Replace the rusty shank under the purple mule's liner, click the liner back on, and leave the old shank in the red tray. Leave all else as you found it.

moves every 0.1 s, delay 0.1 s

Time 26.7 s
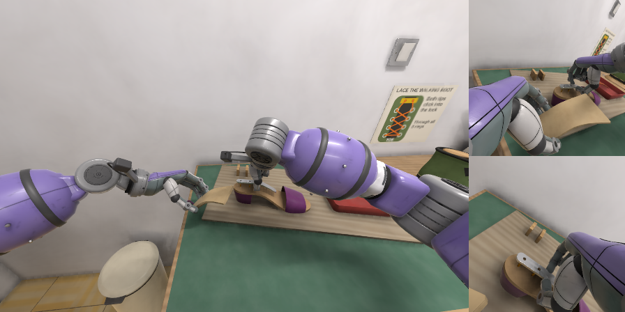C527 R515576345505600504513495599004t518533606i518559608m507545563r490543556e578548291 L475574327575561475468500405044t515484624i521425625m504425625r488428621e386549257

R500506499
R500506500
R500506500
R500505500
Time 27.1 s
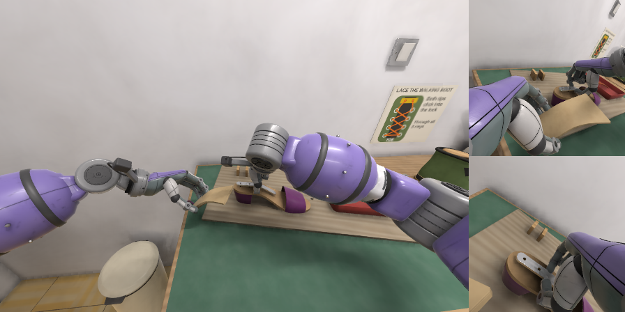C527 R515578345505600505512494599004t518533606i518559608m507545563r490543556e578549290 L475574327575561475468500405044t515484624i521425625m504425625r488428621e386549257

R500504500
hold
hold
Rt500502500i501497499
Rt500500501i500500501
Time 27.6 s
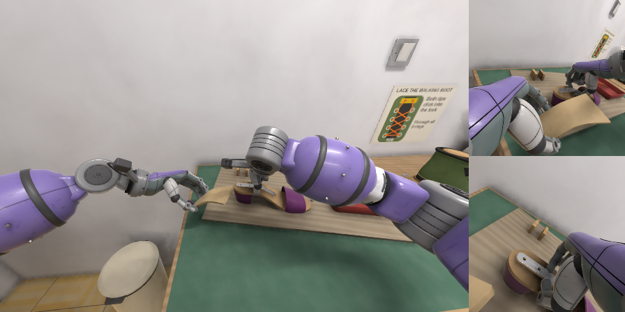C527 R515579345505600505512494599004t518533606i518559608m507545563r490543556e578550290 L475574327575561475468500405044t515484624i521425625m504425625r488428621e386549257

Rt500499500i500501500
Rt500498500i499502500
Rt500497500i499502500
Rt500496500i500503500
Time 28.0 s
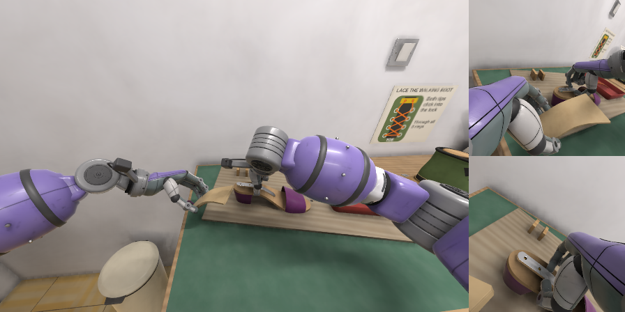C527 R515579345505600505512494599007t518531606i518561608m507545563r490543556e578550290 L475574327575561475468500405044t515484624i521425625m504425625r488428621e386549257

Rt500496500i500504500
Rt500496501
R500499500t500497501i499503500
R500496500
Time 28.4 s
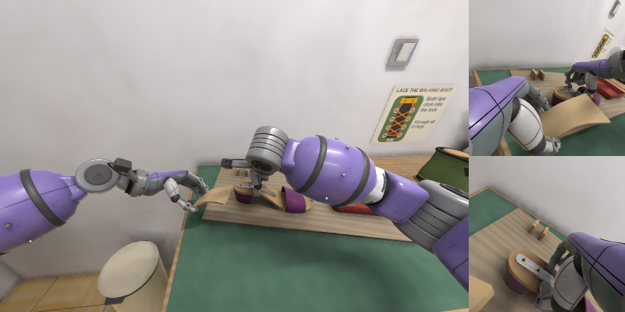C527 R515579345505600505512494599012t518528606i518565608m507545563r490543556e578549290 L475574327575561475468500405044t515484624i521425625m504425625r488428621e386549257

R502491500500500501500i499500500 L503498502500500502500
R505486499501500505500t500502500m500499504r500499503 L508496504501499506500
R511487497501500511500i500499500m500498507r500499505 L517494508502498511500
R517491494501500518500m500498508r500499505e536505479 L525492511503497515500
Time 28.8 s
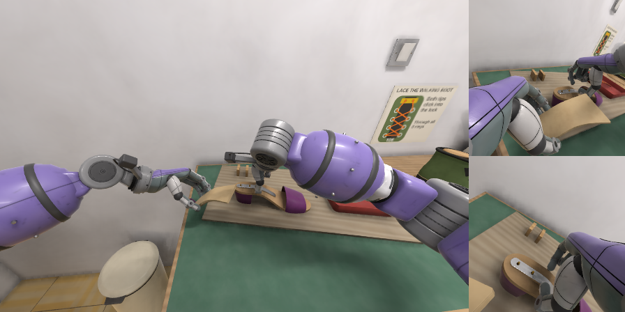C527 R518574344494600506513495599011t518528606i517565608m507543568r490542559e582549288 L479573330568569477470498405044t515484624i521425625m504425625r488428621e388546260

R523496493501499525500m500500506r500499506e547510467 L533489515505496519500e525468533
R528499492502499530500m500501504r500499505e553514455 L536487517506495523500
R530501491502499533500m500501503r500499504e553512447 L537486519506494524500
R530502491502500533500e549507443 L538487519506494524500
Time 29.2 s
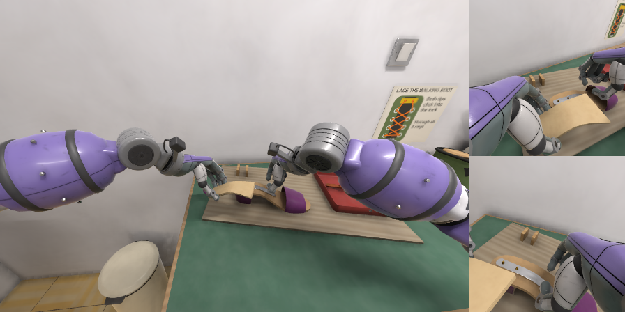C527 R526573341459591508513497599010t518529606i517565608m507544573r490540565e602553272 L491569336548587486476497403044t515484624i521425625m504425625r488428621e401532275

R527504492502500531500r500500501 L538488518506494524500
R524506493502499528500 L538488518506495524500
R518510494501499522500 L532493515504496520500
R512512497501500513500 L524499511503497515500
